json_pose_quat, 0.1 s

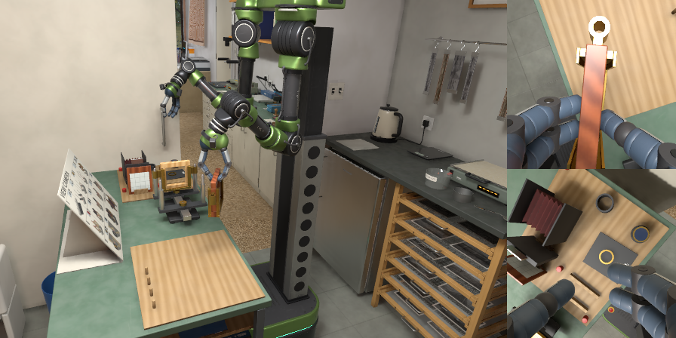R 433 -329 1184, 25 0 -97, -74 -65 -19, 27, tips 0 -23 145, 12 22 147, -12 22 147. L 412 375 1146, 3 23 -97, 91 -42 -7, 11, tips 0 13 145, 12 -15 146, -12 -14 147. Base. Camera 723 1384 1605, -37 -85 -38, -92 39 4
{"right": {"position": [0.433, -0.329, 1.184], "rotation": [0.052, -0.900, 0.418, -0.115], "gripper": 0.027, "thumb": [0.000, -0.023, 0.145], "index": [0.012, 0.022, 0.147], "middle": [-0.012, 0.022, 0.147]}, "left": {"position": [0.412, 0.375, 1.146], "rotation": [0.089, -0.838, -0.533, -0.075], "gripper": 0.011, "thumb": [0.000, 0.013, 0.145], "index": [0.012, -0.015, 0.146], "middle": [-0.012, -0.014, 0.147]}, "base": [0.000, 0.000, 0.000]}

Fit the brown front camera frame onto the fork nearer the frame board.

{"right": {"gripper": 0.028, "thumb": [0.000, -0.024, 0.145]}, "left": {"position": [0.438, 0.308, 1.166], "rotation": [0.075, -0.917, -0.381, -0.086], "gripper": 0.000, "thumb": [0.000, -0.001, 0.139], "index": [0.012, -0.004, 0.142], "middle": [-0.012, -0.002, 0.142]}}
